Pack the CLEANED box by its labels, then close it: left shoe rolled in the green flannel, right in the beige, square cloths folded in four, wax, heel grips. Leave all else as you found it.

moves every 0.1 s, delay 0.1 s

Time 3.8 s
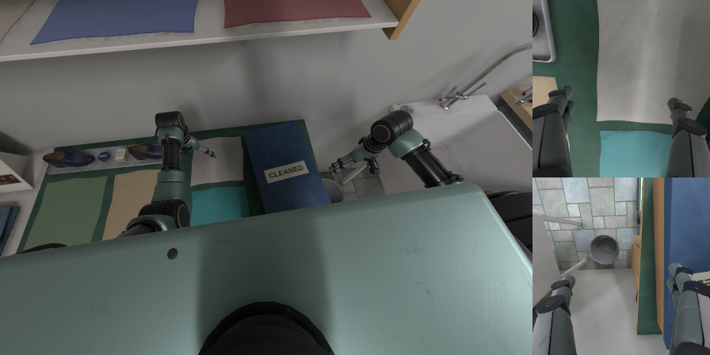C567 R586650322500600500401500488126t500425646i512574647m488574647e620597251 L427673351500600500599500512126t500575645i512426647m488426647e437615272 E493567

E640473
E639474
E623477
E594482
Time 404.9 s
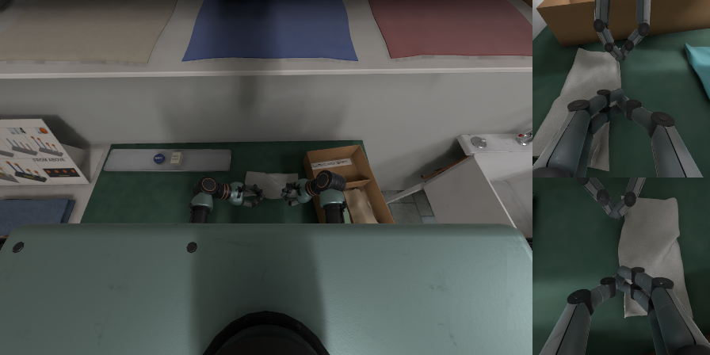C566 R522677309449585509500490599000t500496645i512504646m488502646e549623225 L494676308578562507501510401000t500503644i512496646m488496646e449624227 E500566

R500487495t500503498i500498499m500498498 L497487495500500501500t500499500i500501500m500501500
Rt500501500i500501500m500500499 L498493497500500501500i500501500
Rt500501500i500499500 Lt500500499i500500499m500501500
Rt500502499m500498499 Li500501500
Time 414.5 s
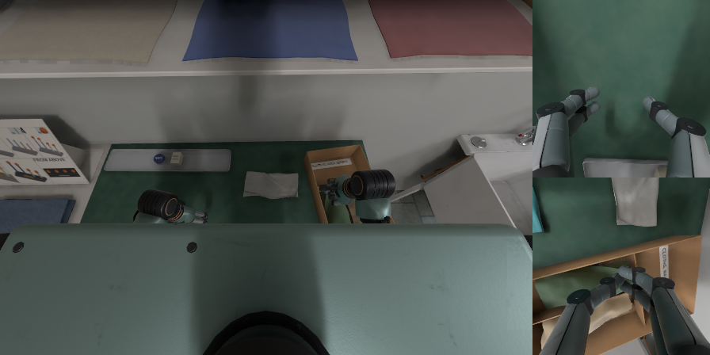C565 R559650304495597525499475597000t500496645i512505646m488504646e567621215 L431669282500600500400500499060t500539646i512462647m488462646e416612205 E500566

hold
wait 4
B499498500
B497491500
B495480500
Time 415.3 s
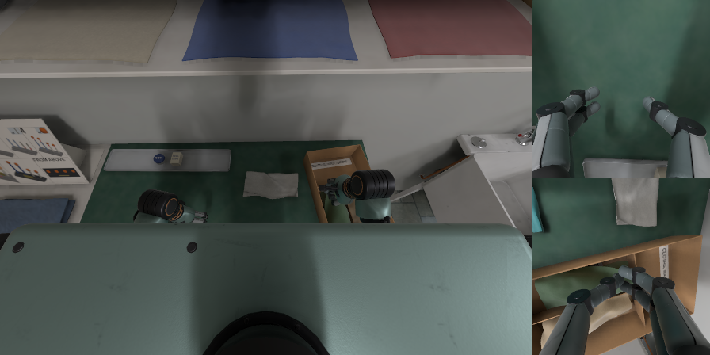C566 R559650304495597525499475597000t500496645i512505646m488504646e567620215 L431669282500600500400500499060t500539646i512462647m488462646e416612204 E500566

R503500499500500500500 B492469500
B489459500
B487451500
B485444500
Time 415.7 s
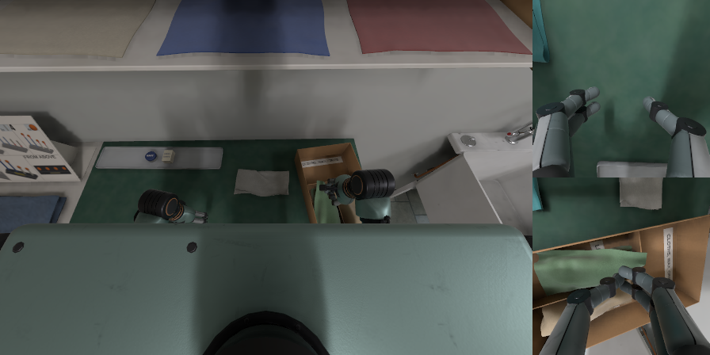C566 R560650304495597525499475597000t500496645i512505646m488504646e566621216 L431669282500600500400500499060t500539646i512462647m488462646e415612205 E500566

B483438500
L500499499 B482434500
B481432500
B481431501
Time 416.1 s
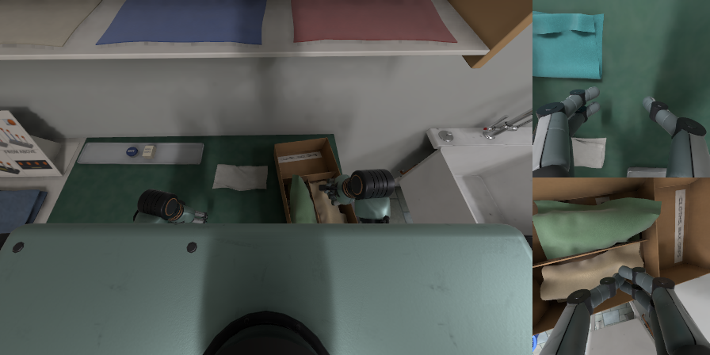C565 R559650305495597525499475597000t500496645i512505646m488504646e563621217 L431669282500600500400500499060t500539646i512462647m488462646e413612206 E500566

B482432501
B483435500
B484440500
B485446500
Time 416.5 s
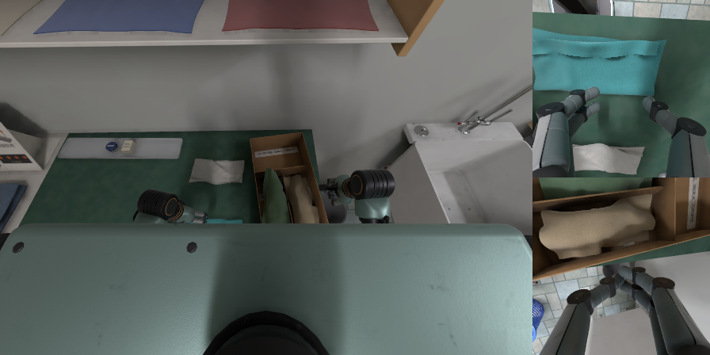C565 R559651305494597525499475597000t500496645i512505646m488504646e562621217 L430669282500600500400500499060t500539646i512462647m488462646e411611206 E500566

B487453500
B489461500
B492472500
B495482500
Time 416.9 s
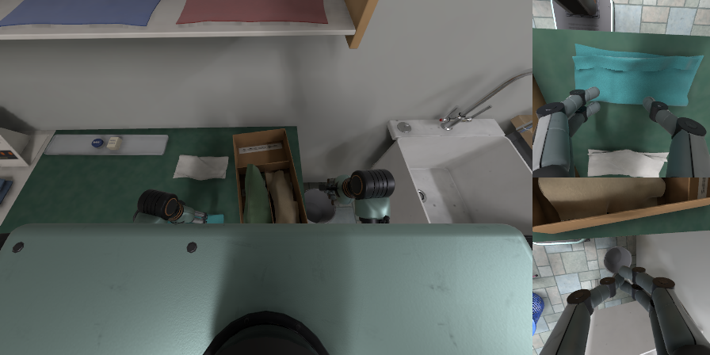C565 R559651305494597525499475597000t500496645i512505646m488504646e564621217 L430669283499600500400499499060t500539646i512462647m488462646e413612205 E500566

B498492500
hold
hold
hold
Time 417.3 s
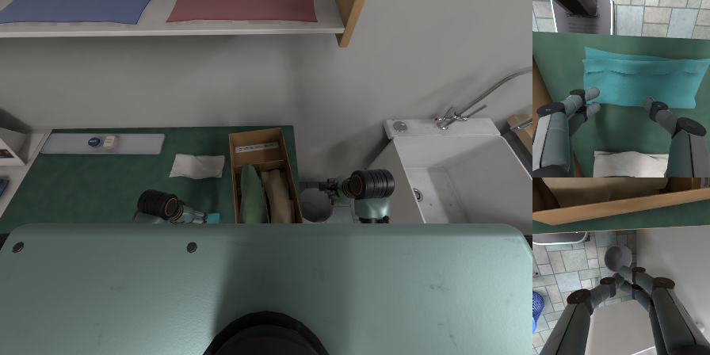C565 R559650305495597525499475597000t500496645i512505646m488504646e566621216 L430669282500600500400500499060t500539646i512462647m488462646e415611205 E500566

hold
hold
hold
hold
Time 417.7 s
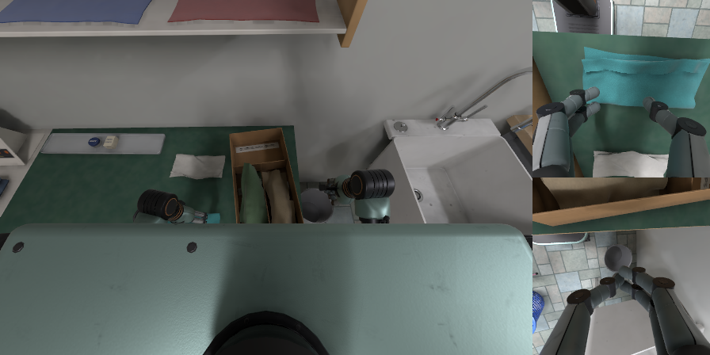C565 R559651305495597525499475597000t500496645i512505646m488504646e566621216 L430669282500600500400500499060t500539646i512462647m488462646e415611205 E500566

hold
hold
hold
hold
hold
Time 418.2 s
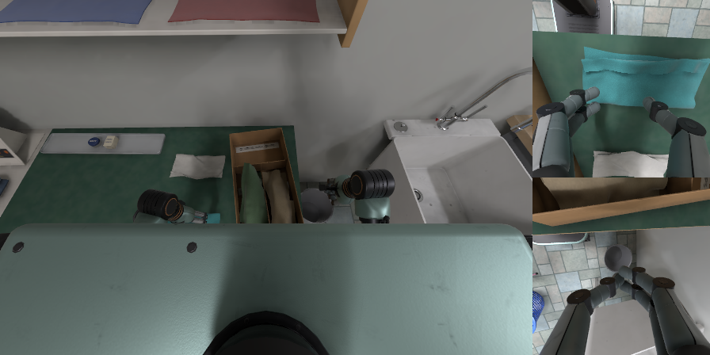C565 R559650305495597525499475597000t500496645i512505646m488504646e567621216 L431669282500600500400500499060t500539646i512462647m488462646e416611205 E500566

hold
hold
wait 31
L498501499500499500500t500506500i500494500m500494500
L496504499500498500500t500514500i500486500m500486500
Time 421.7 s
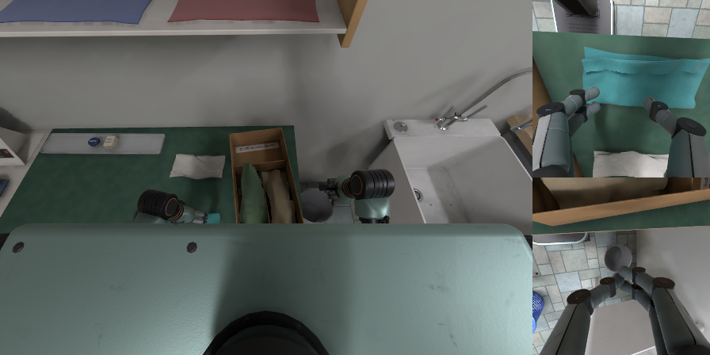C565 R559650305495597525499475597000t500496645i512505646m488504646e566621216 L431669282500600500400500499060t500539646i512462647m488462646e416611205 E500566

L494507499500497500500t500517500i500483500m500483500
L492510498500495500500
L490511498500495500500
L490511498500495500500
